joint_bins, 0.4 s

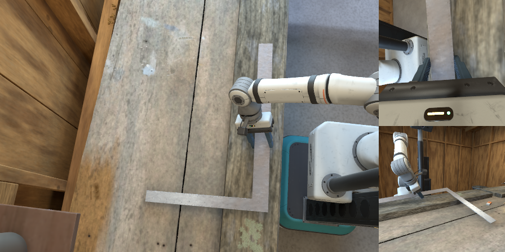R joints -82 29 98 26 87 78, 20 445 81, -51 -43 -75, -4 88 -47, 49. Torso joints 397. Camera -227 649 1175, 25 4 -97, 11 -99 -1

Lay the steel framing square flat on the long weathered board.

129 123 145 128 117 123 86 128
